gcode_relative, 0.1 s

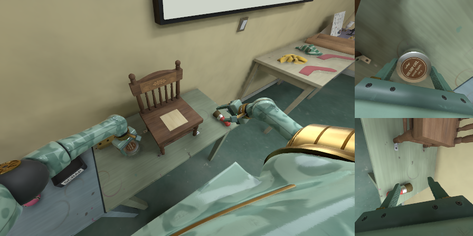R 377 -471 173, 68 9 -73, 69 25 68, 70. L 521 30 42, -2 0 -100, -47 88 1, 84. Base. Head -31 50. Camera 129 -39 652, 56 -33 -76, -51 -86 0

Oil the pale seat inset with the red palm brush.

T1 G91 G1 X-2.3 Y-10.1 Z-6.3 A6.5 B0.5 C-6.8 S70.4
T2 G91 G1 X0.0 Y0.0 Z0.0 A0.0 B0.0 C0.0 S73.7
